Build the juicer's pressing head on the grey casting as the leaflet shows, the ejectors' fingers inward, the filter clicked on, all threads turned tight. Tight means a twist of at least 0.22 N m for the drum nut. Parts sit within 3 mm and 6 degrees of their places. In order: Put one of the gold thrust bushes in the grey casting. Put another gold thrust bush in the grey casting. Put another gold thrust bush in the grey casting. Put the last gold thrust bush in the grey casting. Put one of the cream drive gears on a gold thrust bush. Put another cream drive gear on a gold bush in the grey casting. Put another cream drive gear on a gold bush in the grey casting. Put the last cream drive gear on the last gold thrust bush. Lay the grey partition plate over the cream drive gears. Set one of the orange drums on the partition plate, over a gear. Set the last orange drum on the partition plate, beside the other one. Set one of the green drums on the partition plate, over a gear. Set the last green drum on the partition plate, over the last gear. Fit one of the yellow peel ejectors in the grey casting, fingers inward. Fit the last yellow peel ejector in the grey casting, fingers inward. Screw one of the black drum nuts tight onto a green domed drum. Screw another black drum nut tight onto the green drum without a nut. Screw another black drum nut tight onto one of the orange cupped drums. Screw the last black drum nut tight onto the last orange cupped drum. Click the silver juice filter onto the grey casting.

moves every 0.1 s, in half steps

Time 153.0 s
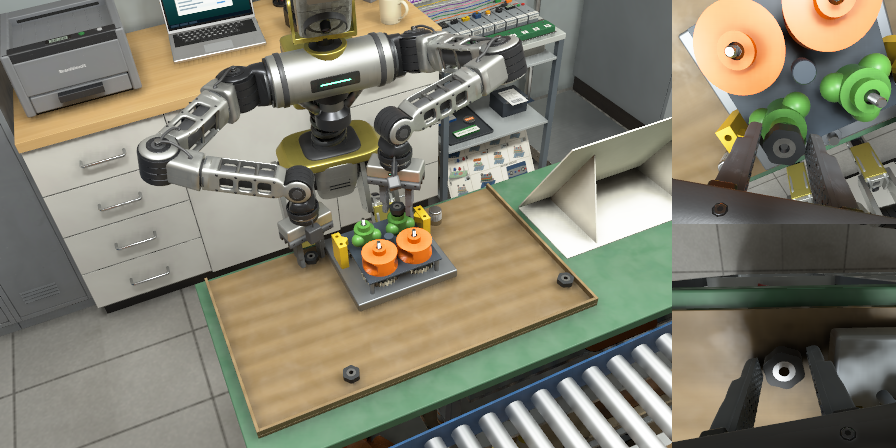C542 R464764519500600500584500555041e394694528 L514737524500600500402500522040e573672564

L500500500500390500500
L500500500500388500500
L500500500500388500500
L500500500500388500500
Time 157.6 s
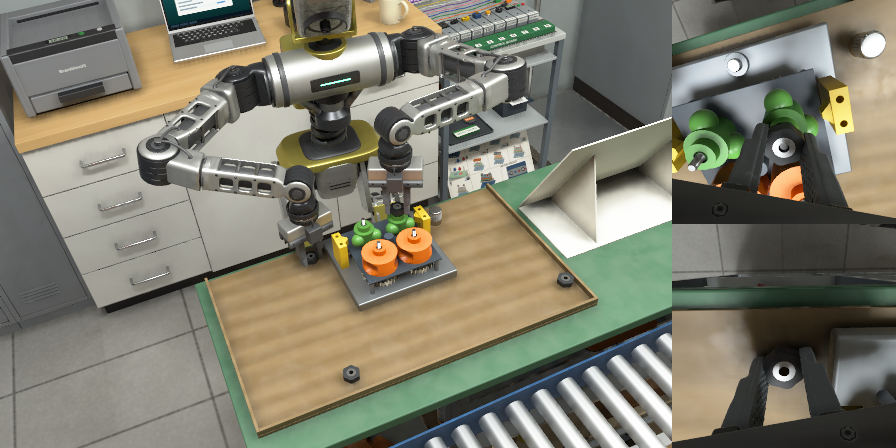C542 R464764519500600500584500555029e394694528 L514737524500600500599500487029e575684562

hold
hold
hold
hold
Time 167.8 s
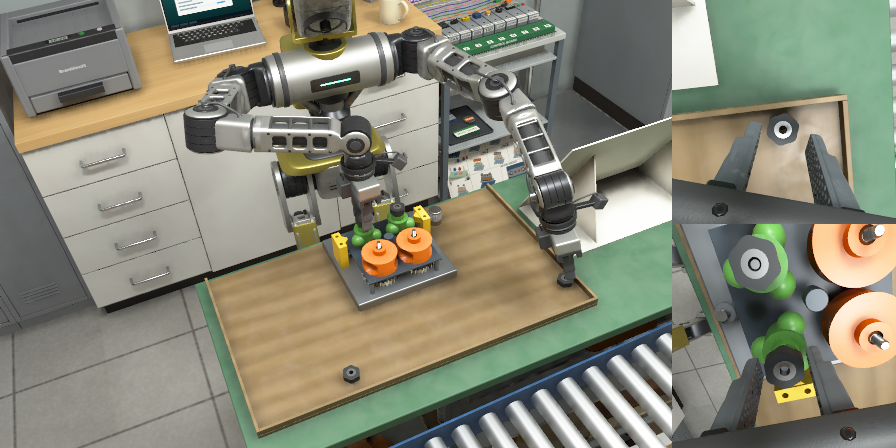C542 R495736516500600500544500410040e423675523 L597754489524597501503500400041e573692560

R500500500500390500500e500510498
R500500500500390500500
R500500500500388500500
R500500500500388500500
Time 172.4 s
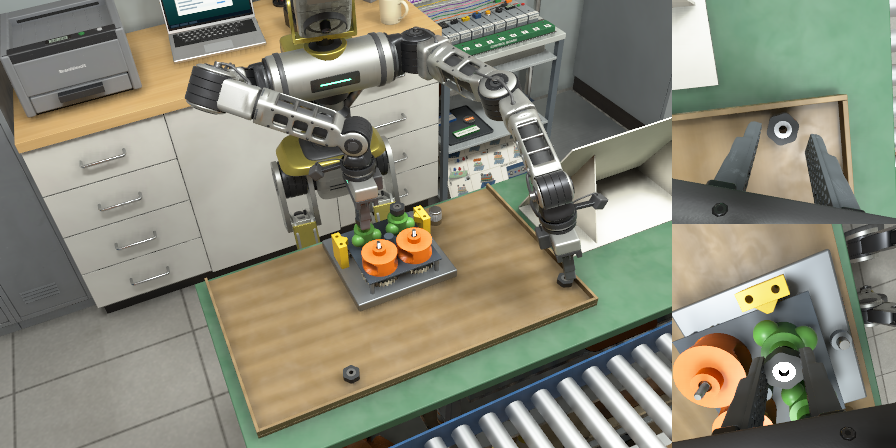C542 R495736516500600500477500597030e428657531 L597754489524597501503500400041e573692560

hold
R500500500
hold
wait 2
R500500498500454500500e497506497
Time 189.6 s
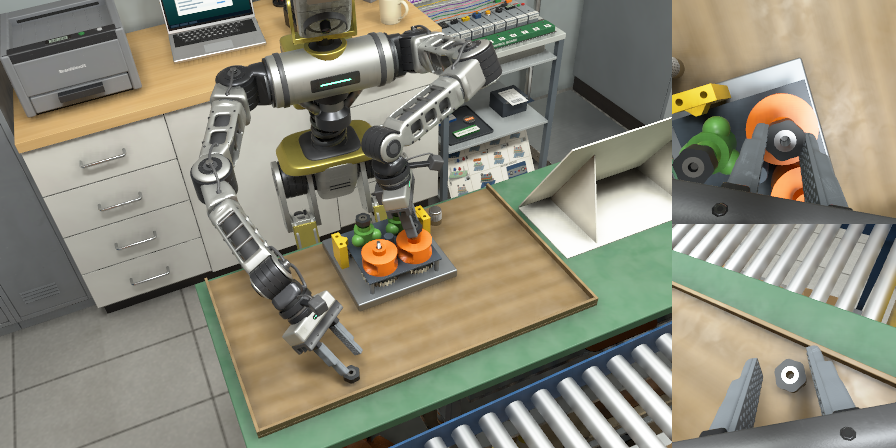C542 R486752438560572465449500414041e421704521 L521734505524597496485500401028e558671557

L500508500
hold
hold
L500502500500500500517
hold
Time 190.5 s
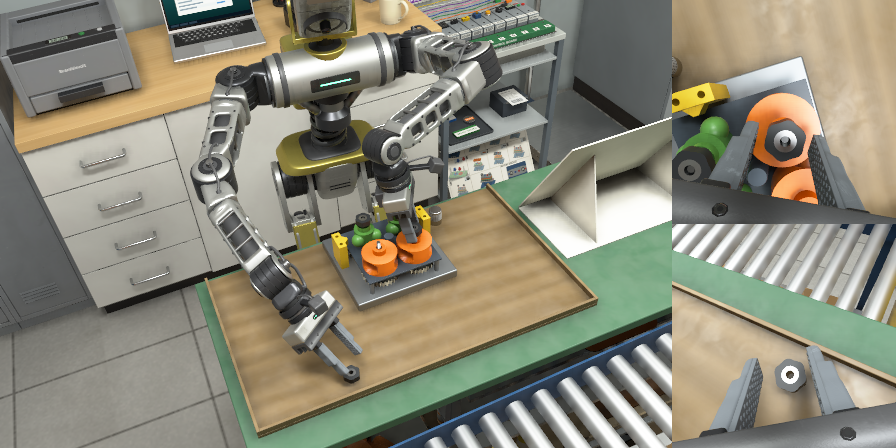C542 R486752438560572465449500414041e421704521 L521735505523597497485500401046e559672557

L502502500503500528500
L502504500504500532500
L500504500505500528500
L500502500504500516500
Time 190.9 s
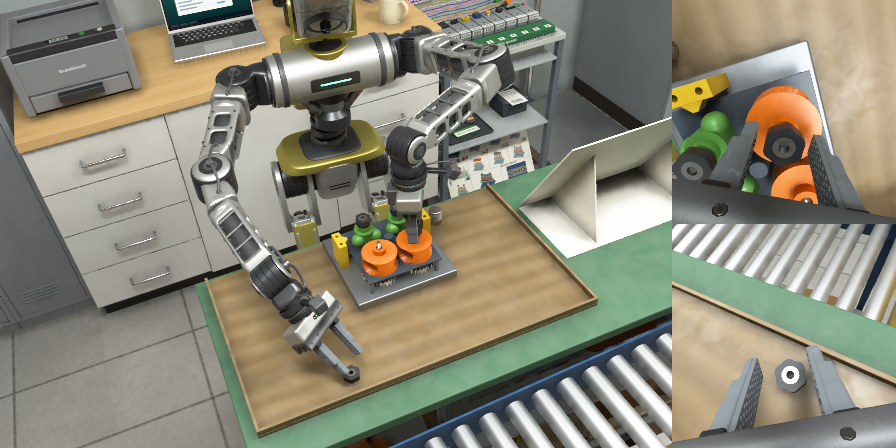C542 R486752438560572465449500414041e421704521 L521736505503600500485500401046e567676559

hold
hold
L500498500
L500498500500500502472
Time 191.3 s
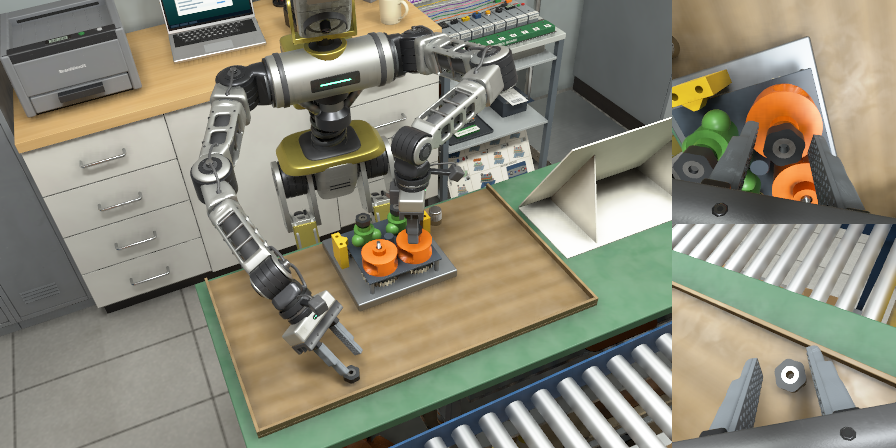C542 R486752438560572465449500414041e421704521 L521736505500600500485500401045e568676559

L500498500
hold
hold
L500500500500508500500
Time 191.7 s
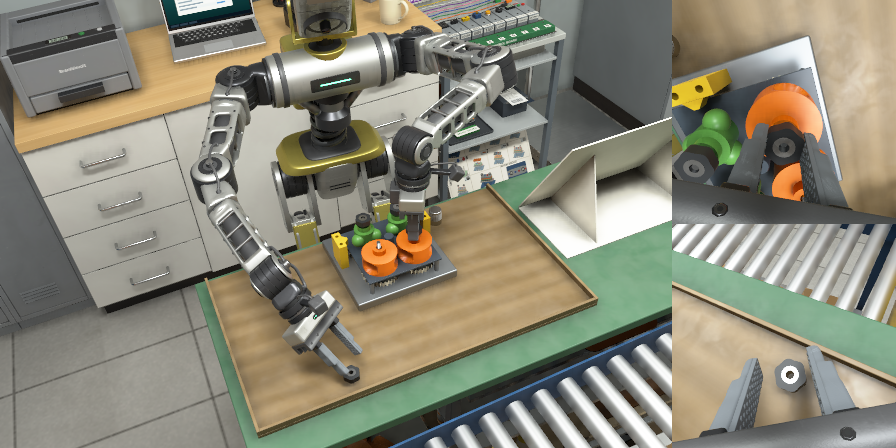C542 R486752438560572465449500414041e421704521 L521736505500600500484500401029e568677560

L500500500500546500500
L500500500500588500500
L500500500498608500500
L500500500498612500500e502504500
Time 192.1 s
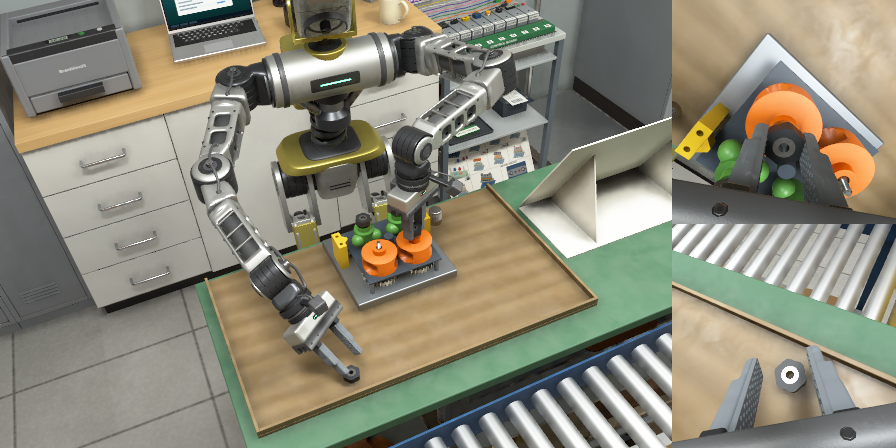C542 R486752438560572465449500414041e421704521 L521736505500600500428500431029e568678559

L500500500500612500500
L500500500500612500500
L500500500498612500500
L500500500498612500500
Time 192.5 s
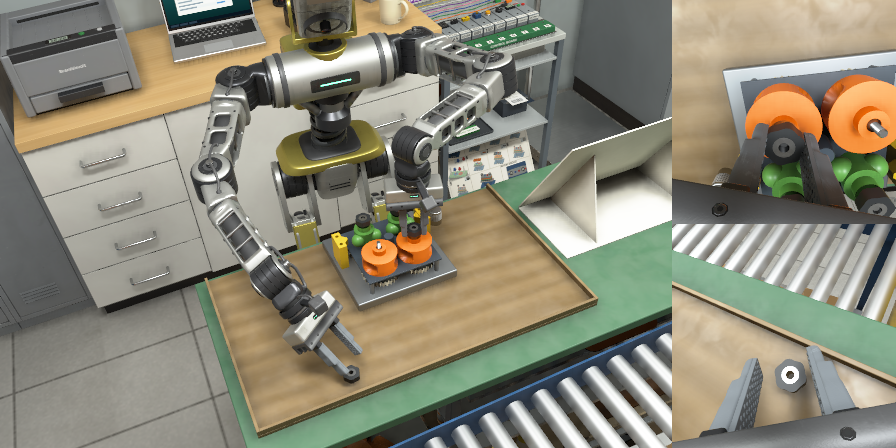C542 R486752438560572465449501414041e421704521 L521736505500600500400500507029e568680559

L500500500500610500500
L500500500500610500500
L500500500500612500500
L500500500500612500500
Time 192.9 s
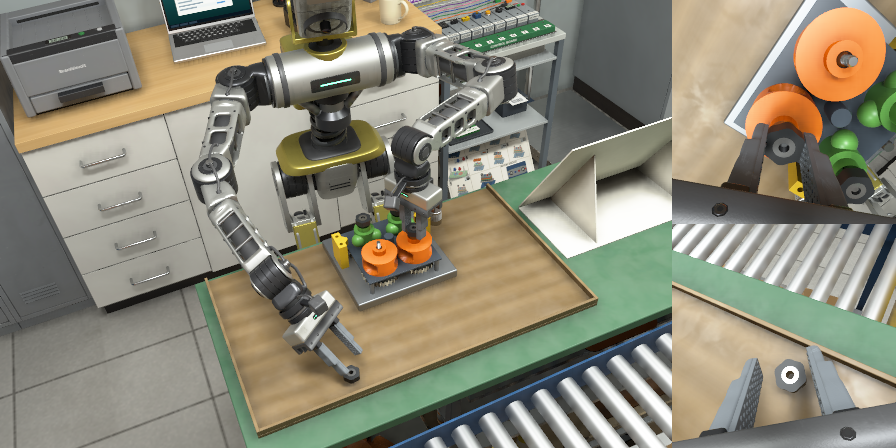C542 R486752438560572465449500414041e421704521 L521736505500600500438500579029e569682559

L500500500500612502500
L500500500500612500500
L500500500500612500500
L500500500500606502500
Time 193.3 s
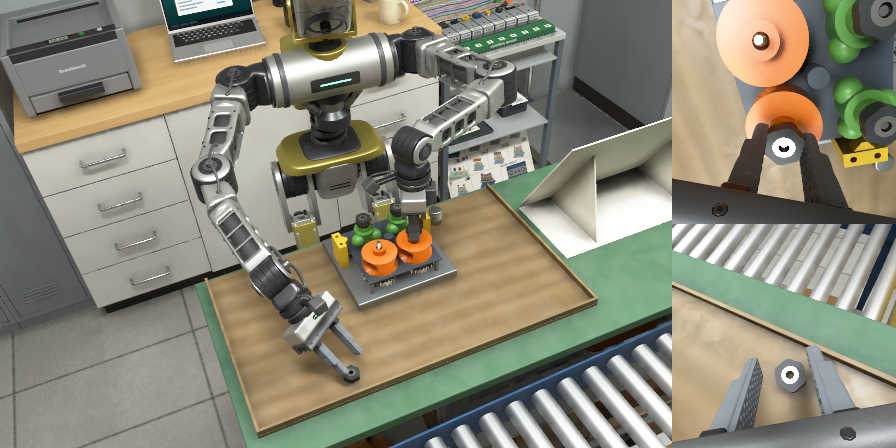C542 R486752438560572465449500414041e421704521 L521736505500600500517500599029e569684558

L500500500500580500500e503496503
L500500500500552500500
L500500500500540500500
L500500500500538500500
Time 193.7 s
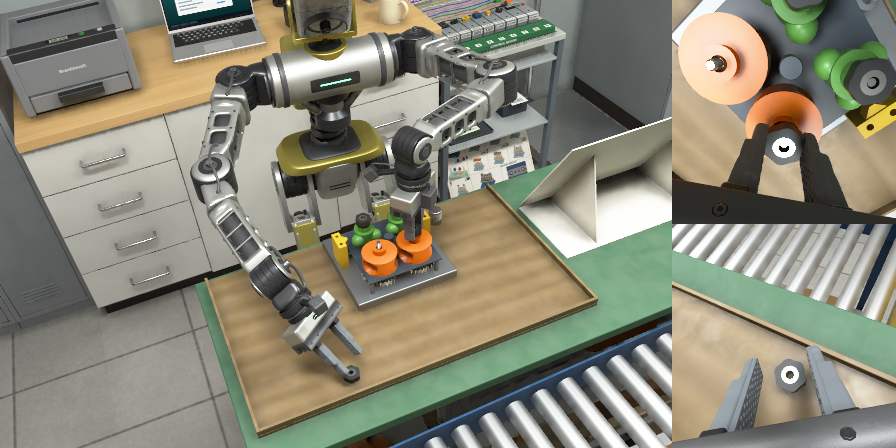C542 R486752438560572465449500414041e421704521 L521736505500600500555500584029e569684559

L500500500500536500500
L500500500500536500500
L500500500500538500500
L500500500500538500500
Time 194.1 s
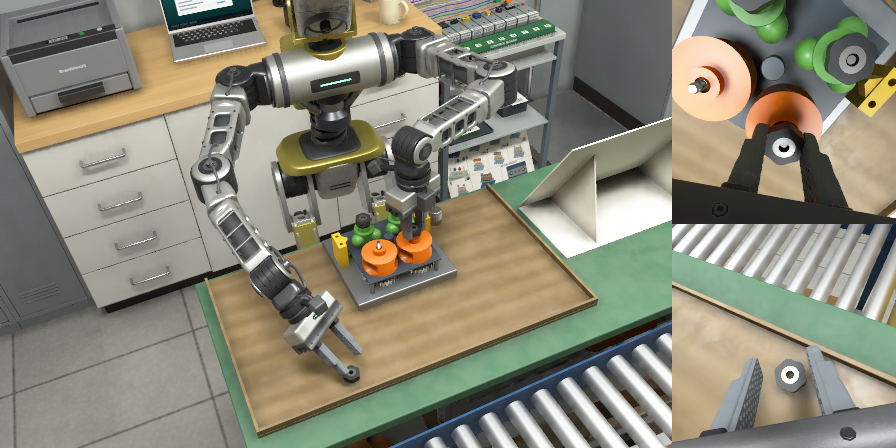C542 R486752438560572465449500414041e421704521 L521736505500600500576500565029e569685558

L500500500500536500500
L500500500500536500500
L500500500500536500500
L500500500500542500500
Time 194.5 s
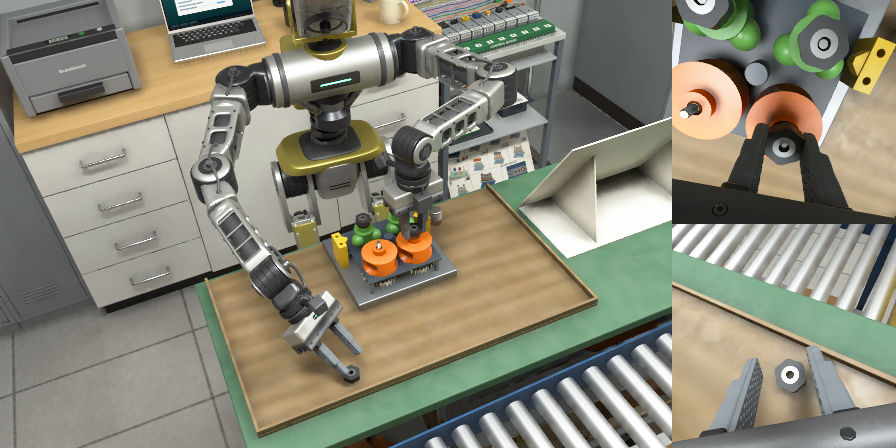C542 R486752438560572465449500414041e421704521 L521736505500600500591500542029e569685558

L500500500500568500500
L500500500500594500500
L500500500500608500500
L500500500500606500500
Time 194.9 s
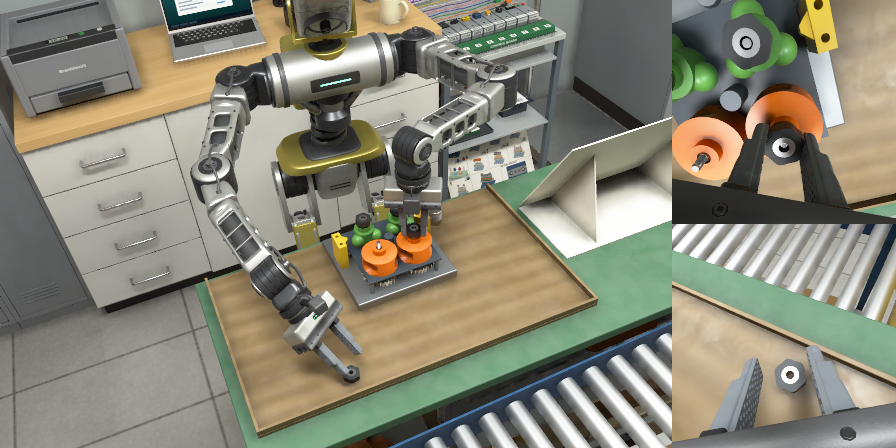C542 R486752438560572465449500414041e421704521 L521736505500600500596500473029e569686558

L500500500500574500500
L500500500500538500500
L500500500500516500500
L500500500500506500511
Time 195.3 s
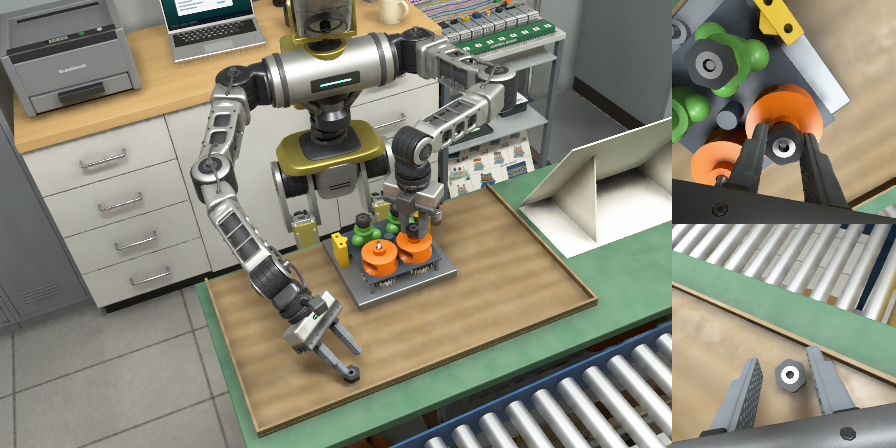C542 R486752438560572465449500414041e421704521 L521736505500600500586500448029e569687558

hold
hold
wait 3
L500500500500452500500
L500500500500406500500
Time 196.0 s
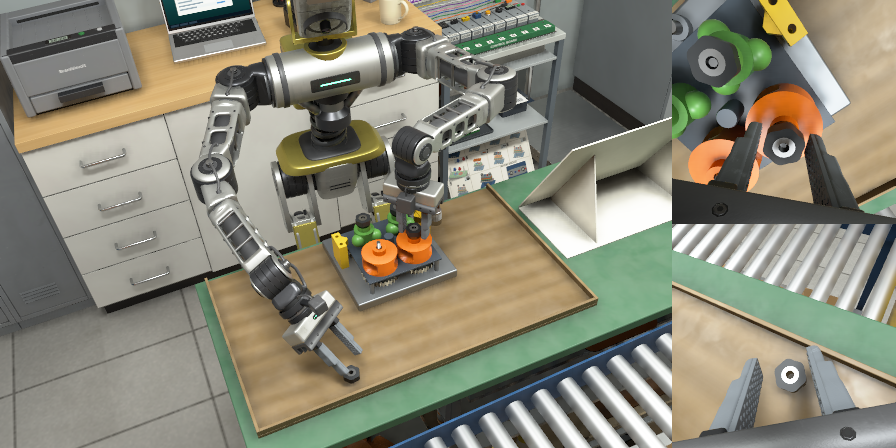C542 R486752438560572465449500414041e421704521 L521736505500600500592500460040e569687558

L500500500500390500500
L500500500500390500500e500490502
L500500500500388500500
L500500500500388500500
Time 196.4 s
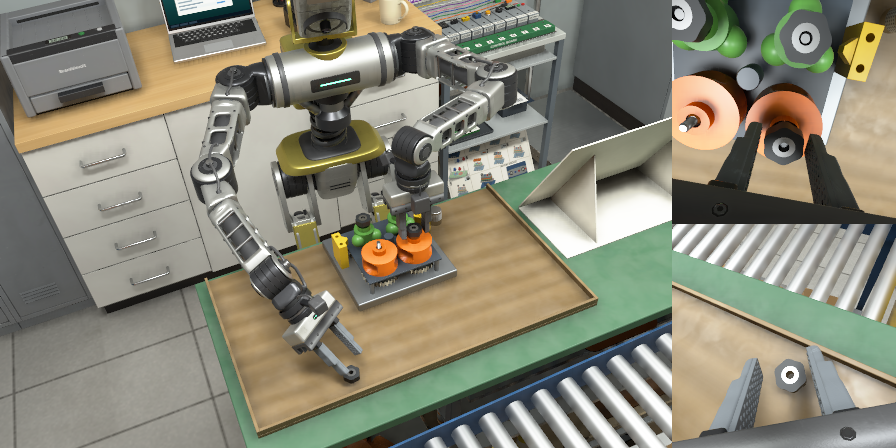C542 R486752438560572465449500414041e421704521 L521736505500600500591500541040e569685558

L500500500500388502500
L500498500500388502500
L500500500500390500500
L500500500500390500500
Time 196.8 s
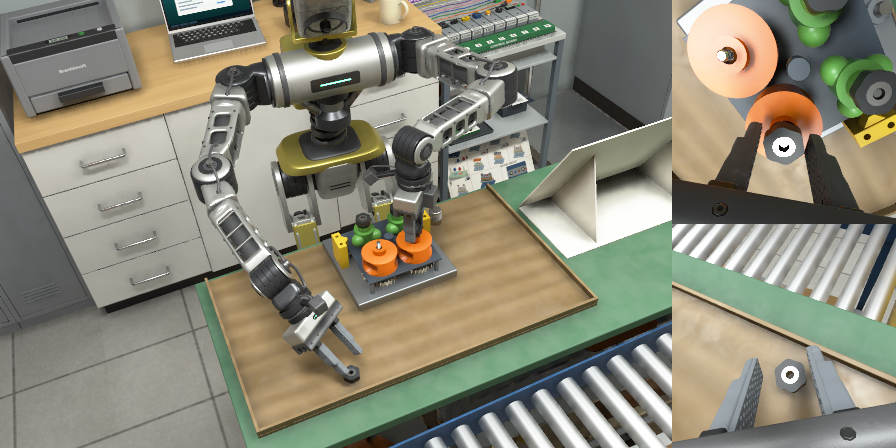C542 R486752438560572465449500414041e421704521 L521736505500600500531500595040e569684558

L500500500500388500500
L502500500500388500500e498488500
L500500500500388500500
L498500500500388500500
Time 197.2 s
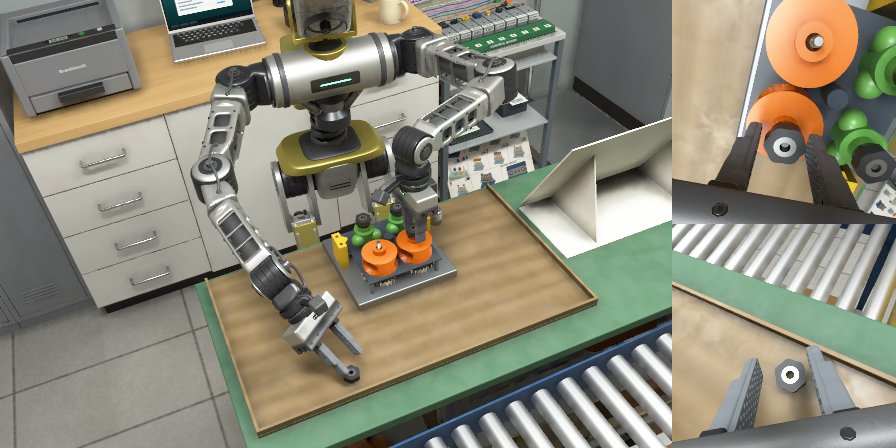C542 R486753438560572465449500414041e421704521 L521736505500600500450500586040e569683559

L500500500500390500500
L500500500500390500500
L500500500500388500500
L500500500500388500500
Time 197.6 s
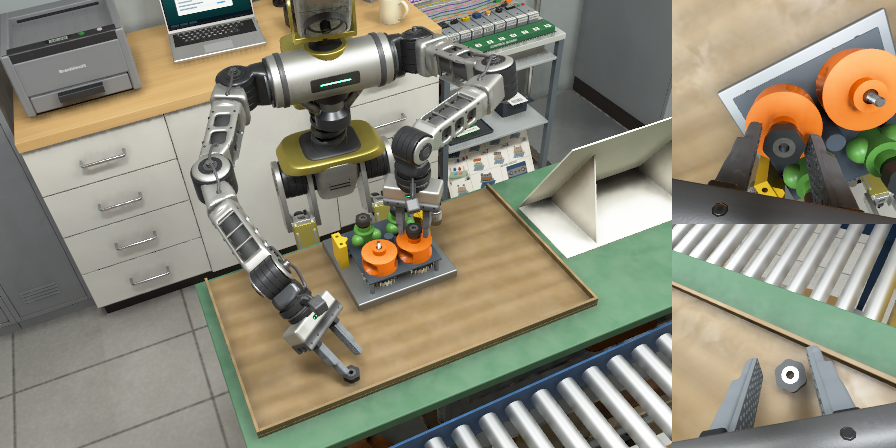C542 R486752438560572465449500414041e421704521 L521736505500600500402500521040e569681559

L500500500500388500500e496484501
L500500500500388500500
L500498500500390500500
L500500500500390502500
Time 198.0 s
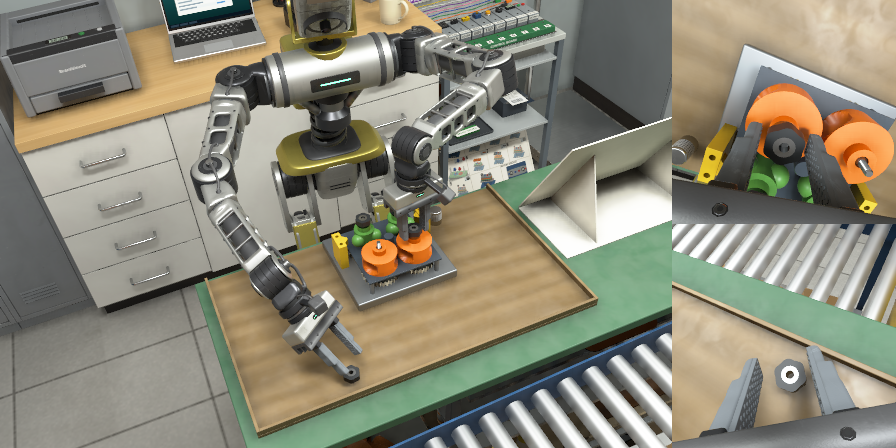C542 R486752438560572465449500414041e421704521 L521736505500600500419500442040e568678559

L500500500500388500500
L500500500500392500500
L500500500500410500500
L500500500500434500500
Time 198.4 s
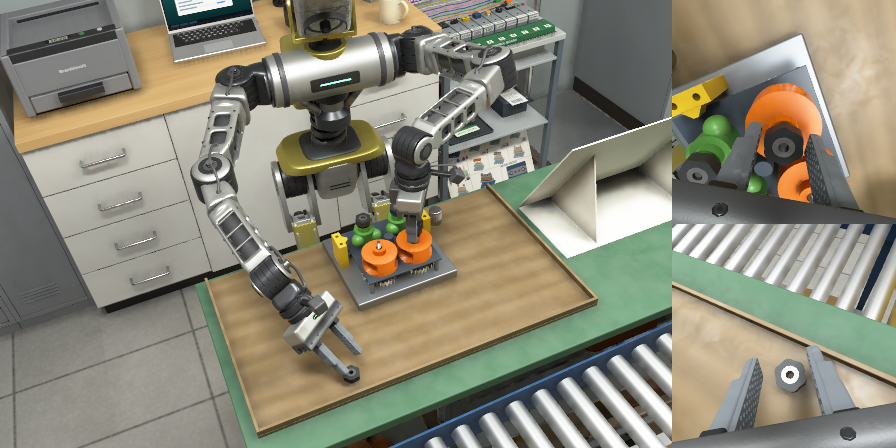C542 R486752438560572465449500414041e421704521 L521736505500600500483500402040e568677560

L500500500500464500500
hold
hold
L500500500500502500478
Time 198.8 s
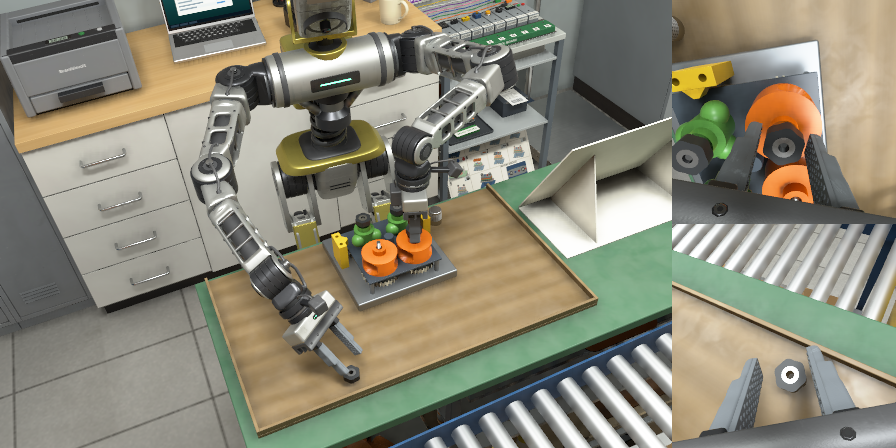C542 R486752438560572465449500414041e421704521 L521736505500600500499500400040e568676560

hold
hold
hold
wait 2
L500500500500546500500
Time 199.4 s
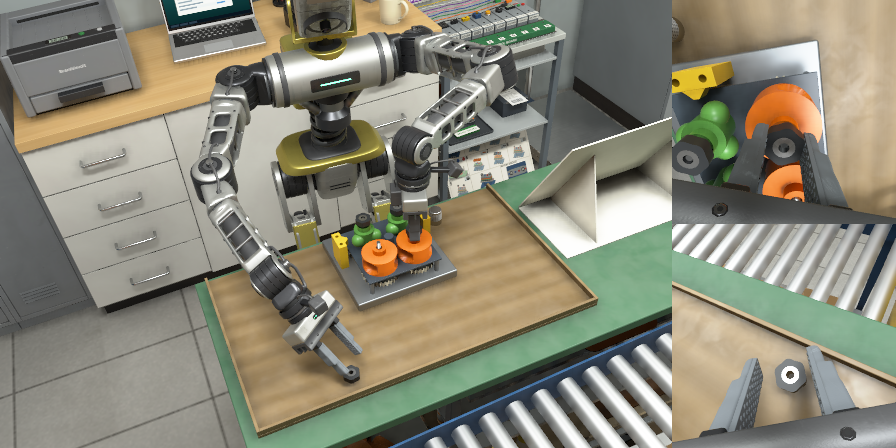C542 R486752438560572465449500414041e421704521 L521736505500600500498500400029e568676560

L500500500500592500500
L500500500500610500500
L500500500500612500500
L500500500500612500500
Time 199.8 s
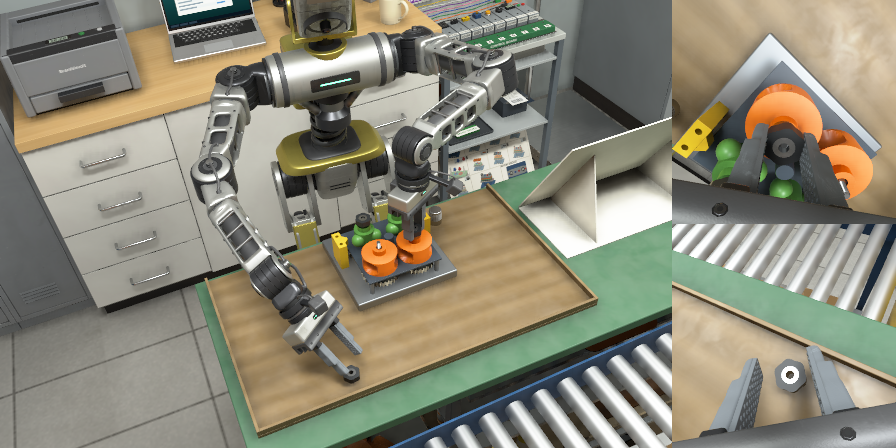C542 R486752438560572465449500414041e421704521 L521736505500600500430500428029e568679559

L500500500500610500500e502504501
L500500500500610500500
L500500500500612500500
L500500500500612500500
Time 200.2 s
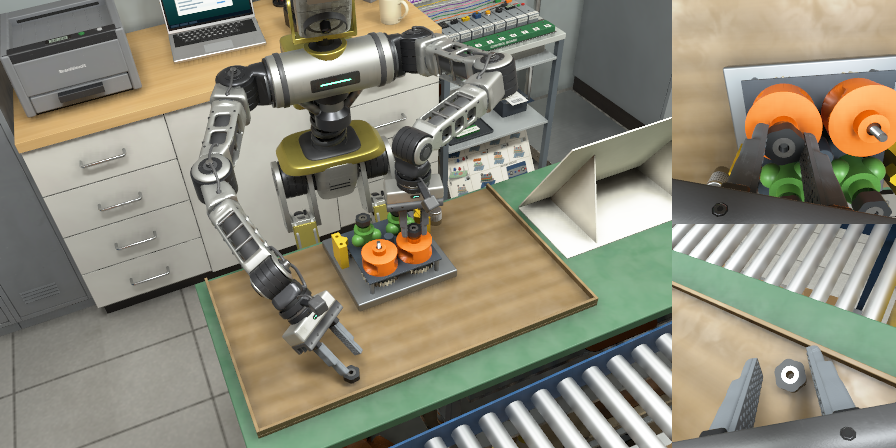C542 R486752438560572465449500414041e421704521 L521736505500600500400500503029e569680559

L500500500500612500500
L500500500500612500500
L500500500500612500500
L500500500500612500500
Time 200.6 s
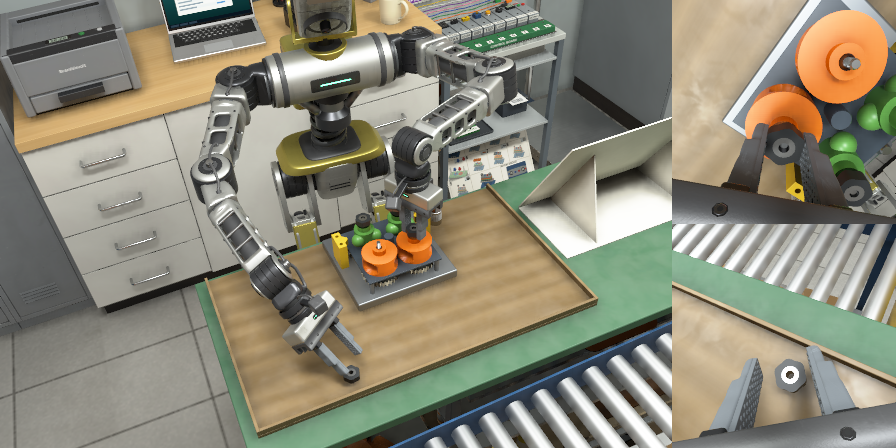C542 R486752438560572465449500414041e421704521 L521736505500600500436500577029e569683559

L500500500498612500500
L500500500498610500500
L500500500500610500500
L500500500500612500500
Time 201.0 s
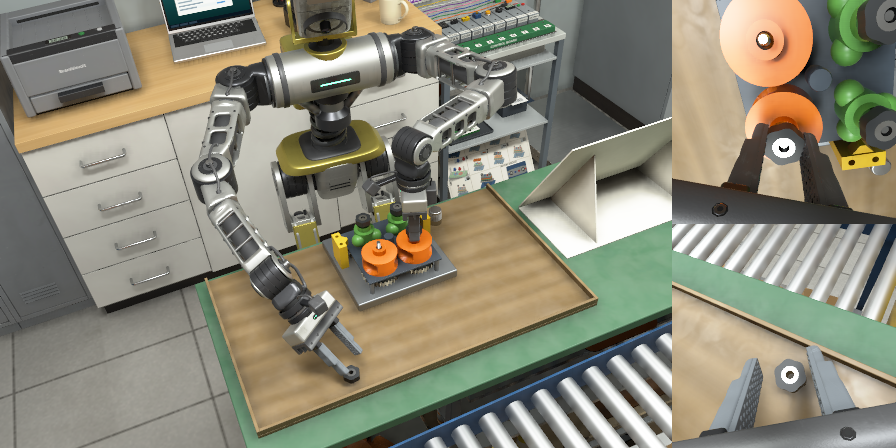C542 R486752438560572465449500414041e421704521 L521736505500600500513500599029e569685558

L500500500498612500500e502498501
L500500500500612500500
L500500500500612500500
L500500500500612500500
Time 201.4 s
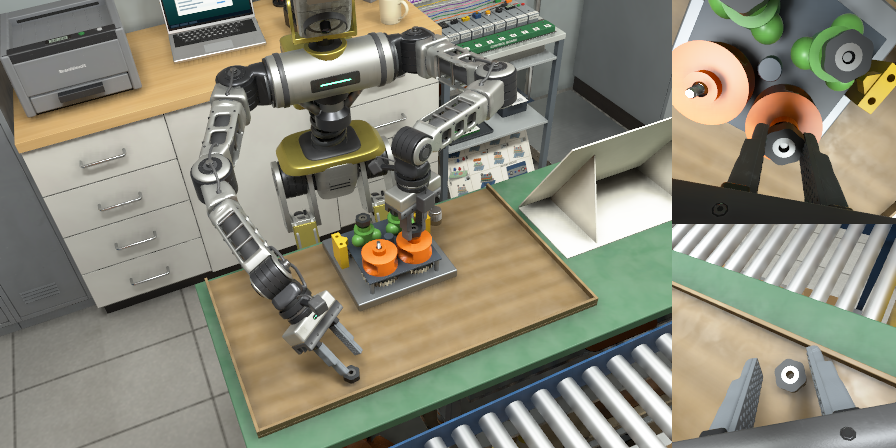C542 R486752438560572465449500414041e421704521 L521736505500600500583500556029e569685558

L500500500500612500500
L500500500500612500500
L500500500500608500500
L500500500500588500500
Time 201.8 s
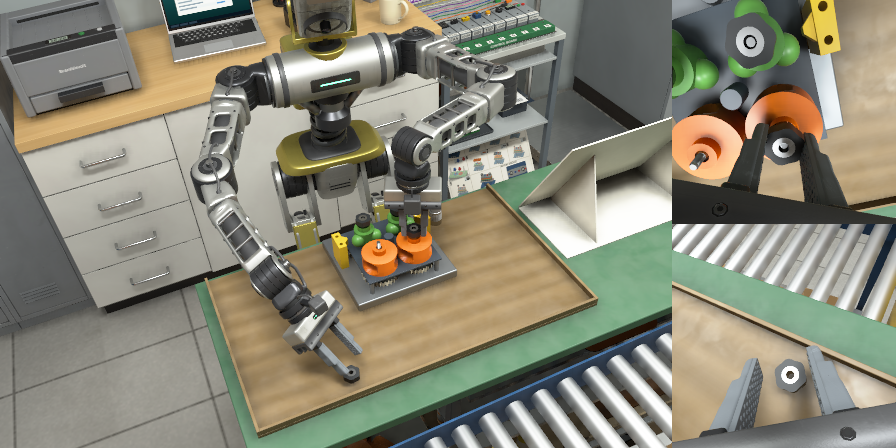C542 R486752438560572465449500414041e421704521 L521736505500600500597500477029e569686558

L500500500500564500500
L500500500500536500500
L500500500500512500511
hold
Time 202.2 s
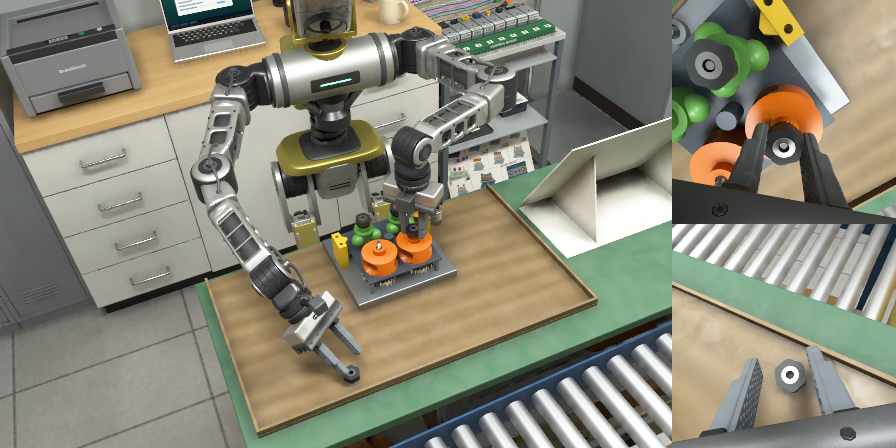C542 R486752438560572465449500414041e421704521 L521736505500600500586500449039e569687558

hold
hold
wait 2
L500500500500454500500
L500500500500408500500
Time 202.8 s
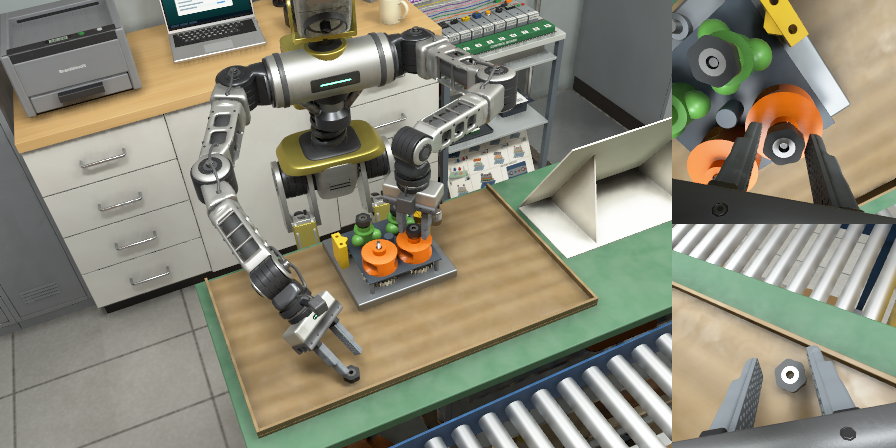C542 R486752438560572465449500414041e421704521 L521736505500600500592500461040e569687558

L500500500500390500500
L500500500500388502500e503490503
L500500500500388502500
L500500500500388500500
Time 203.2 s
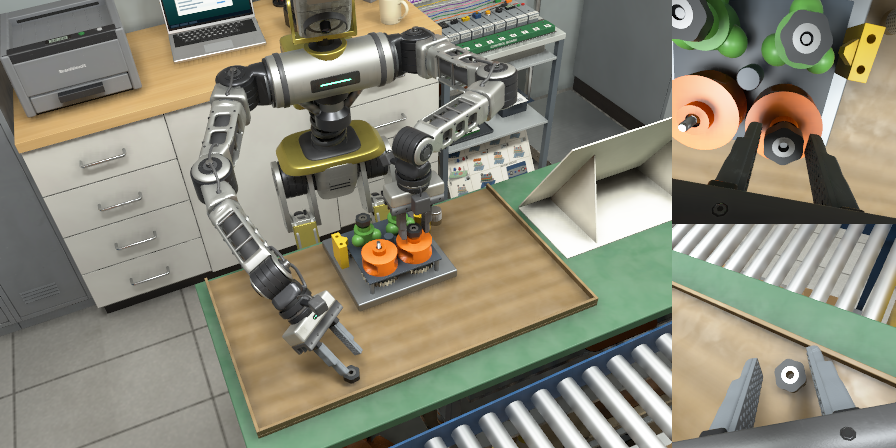C542 R486752438560572465449500414041e421704521 L521736505500600500591500542040e569685558

L500500500500390500500
L500500500500390500500
L500500500500388500500
L500500500500388500500
